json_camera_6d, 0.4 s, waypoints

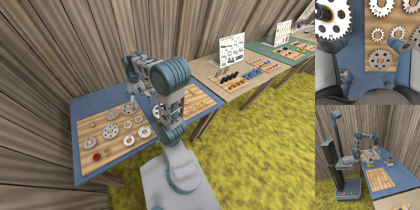R -128 -35 732, 1 65 76, -97 -19 17, 134, tips 0 -76 157, 77 0 157, 0 76 158, -76 0 157. Base. Camera 673, 0 -65 -76
{"arm": {"position": [-0.128, -0.035, 0.732], "rotation": [-0.252, 0.735, -0.630, -0.968, -0.185, 0.171], "gripper": 0.134, "thumb": [0.000, -0.076, 0.157], "index": [0.077, 0.000, 0.157], "middle": [0.000, 0.076, 0.158], "ring": [-0.076, 0.000, 0.157]}, "base": [0.000, 0.000, 0.000]}

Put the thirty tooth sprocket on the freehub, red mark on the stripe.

{"arm": {"position": [-0.218, 0.004, 0.816], "rotation": [-0.243, 0.741, -0.626, -0.970, -0.186, 0.157], "gripper": 0.134, "thumb": [0.000, -0.077, 0.157], "index": [0.076, 0.000, 0.157], "middle": [0.000, 0.077, 0.158], "ring": [-0.077, 0.000, 0.157]}, "base": [0.000, 0.000, 0.000]}
